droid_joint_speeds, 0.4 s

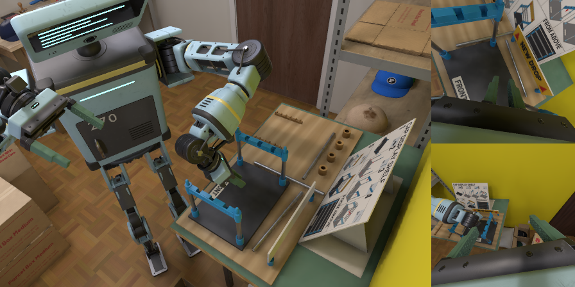R joints 105 38 -43 118 -99 87 31, 447 -101 510, 61 56 -57, 70 -71 5, 110. L joints 118 30 -116 107 77 -98 -23, 472 242 174, 19 54 -82, 98 -18 11, 20. Torso joints 494. Base. Camera 1010 -37 937, -66 27 -70, 47 88 -10

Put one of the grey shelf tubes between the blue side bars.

[0.00, 0.00, 0.00, 0.00, 0.00, 0.00, 0.00, 0.00, -0.30, 0.07, -0.01, -0.70, -0.03, 0.22, 0.06, 0.82, 0.000, 0.000, 0.000, 0.000]
